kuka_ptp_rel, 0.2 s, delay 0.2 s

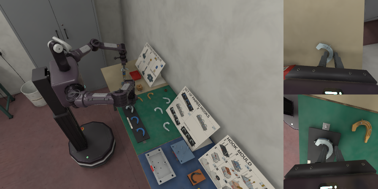R joints 102 32 -121 100 -64 5 -131, 474 -153 39, 0 0 -100, 95 30 0, 26. L joints 91 38 -125 45 -65 24 87, 595 439 14, 0 0 -100, 26 97 0, 22. Torso joints 703. Base. Camera 205 -1024 1207, 26 62 -74, 92 -39 0

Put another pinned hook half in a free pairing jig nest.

L: GRIP(0.0)
